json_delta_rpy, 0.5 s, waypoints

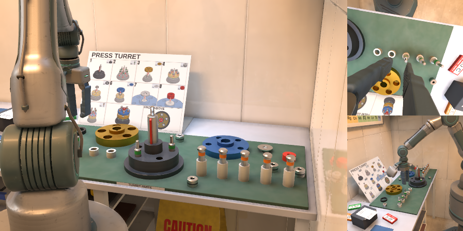R 428 333 146, 1 0 -100, -14 99 0, 31. Base. Camera -405 -563 556, 80 50 -34, 53 -85 -1

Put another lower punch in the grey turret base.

{"arm": {"position": {"x": -9.4, "y": 15.4, "z": -30.4}, "rotation": {"roll": 0.5, "pitch": 0.4, "yaw": 2.0}}, "base": {"forward": 0.1, "left": 0.0, "turn_left": 0.0}}
